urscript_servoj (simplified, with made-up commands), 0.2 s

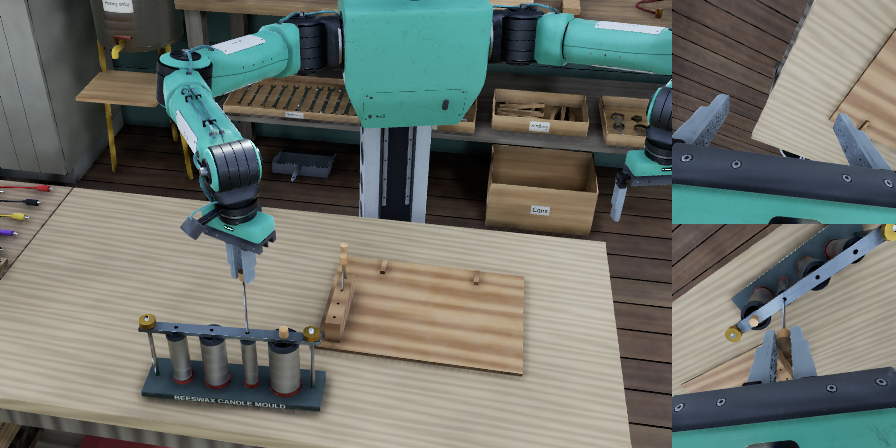R joints 104 38 -101 58 100 -95 54, 744 -383 1057, -1 0 -100, -57 -82 0, 15. L joints 101 54 -92 91 97 -97 37, 622 356 1048, 0 0 -100, 0 -100 0, 110. Torso joints 600. Camera 1808 -307 1923, -81 6 -59, 8 100 -1
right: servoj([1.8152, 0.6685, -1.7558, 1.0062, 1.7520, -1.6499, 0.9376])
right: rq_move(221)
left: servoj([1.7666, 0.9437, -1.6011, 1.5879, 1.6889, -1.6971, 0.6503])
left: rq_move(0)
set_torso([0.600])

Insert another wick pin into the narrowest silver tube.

right: servoj([1.8050, 0.6722, -1.7544, 1.0133, 1.7475, -1.6395, 0.9408])
right: rq_move(255)
